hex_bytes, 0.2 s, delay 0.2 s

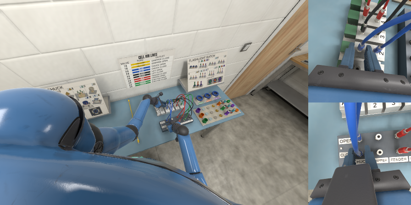R 124 804 345, -23 80 56, 92 -1 39, 26. L 97 811 545, 68 69 23, 33 -1 -95, 26. Base. Head 22 55. Camera 1733, 0 82 57, 100 0 0

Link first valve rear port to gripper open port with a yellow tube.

8037FC6FB800800800B967FC8066FB800800800B7E800800800800800
